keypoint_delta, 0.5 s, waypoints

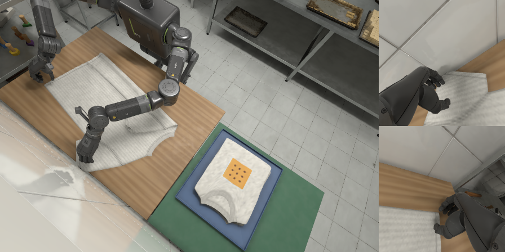R -655 888 635, -3 100 -2, -94 -4 -34, 34, tips 15 22 124, 21 72 125, 4 71 126, -13 72 122, -28 74 110. L -350 885 251, -2 100 -3, 55 3 83, 39, tips 15 -20 124, 21 -74 125, 4 -75 125, -13 -75 121, -28 -77 109. Base. Camera 945, 10 91 41, 99 -11 0

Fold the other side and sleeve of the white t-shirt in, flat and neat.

R500520500504501502495500499t500500500i500500500m500500499r500500500l500500500 L491523486503501504498501496t500501500i500499500m500500500r500500500l500500500
